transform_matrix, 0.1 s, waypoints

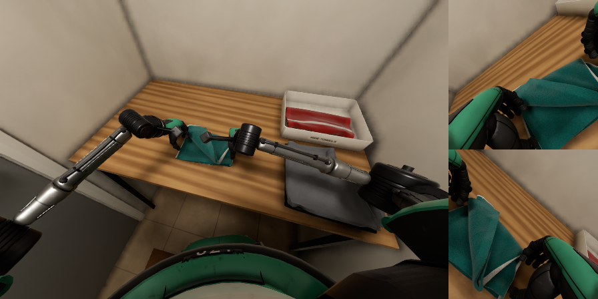R 438 -99 69, 5 8 -100, 99 -16 3, 48, tips 14 15 124, 21 78 126, 4 78 125, -13 78 121, -28 81 109. L 502 95 70, 1 -7 -100, -92 40 -3, 48, tips 15 -15 124, 21 -78 125, 4 -78 125, -12 -79 121, -28 -81 110. Base. Head -7 49. Camera 101 -31 529, 59 -7 -80, -12 -99 -1
right matrix: 0.154 0.987 0.047 0.438 0.985 -0.157 0.076 -0.099 0.082 0.035 -0.996 0.069; gripper: 0.048; thumb: 0.014 0.015 0.124; index: 0.021 0.078 0.126; middle: 0.004 0.078 0.125; ring: -0.013 0.078 0.121; little: -0.028 0.081 0.109
left matrix: -0.397 -0.918 0.008 0.502 -0.916 0.396 -0.066 0.095 0.058 -0.033 -0.998 0.070; gripper: 0.048; thumb: 0.015 -0.015 0.124; index: 0.021 -0.078 0.125; middle: 0.004 -0.078 0.125; ring: -0.012 -0.079 0.121; little: -0.028 -0.081 0.110
base: 0.000 0.000 0.000
head: -0.119 0.851

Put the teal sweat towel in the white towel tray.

right matrix: 0.166 0.985 0.048 0.438 0.983 -0.169 0.067 -0.099 0.074 0.036 -0.997 0.064; thumb: 0.015 0.016 0.124; middle: 0.004 0.079 0.125; ring: -0.012 0.079 0.121; little: -0.028 0.080 0.110
left matrix: -0.405 -0.914 0.016 0.502 -0.913 0.403 -0.070 0.095 0.057 -0.043 -0.997 0.066; ring: -0.013 -0.079 0.121
head: -0.108 0.854
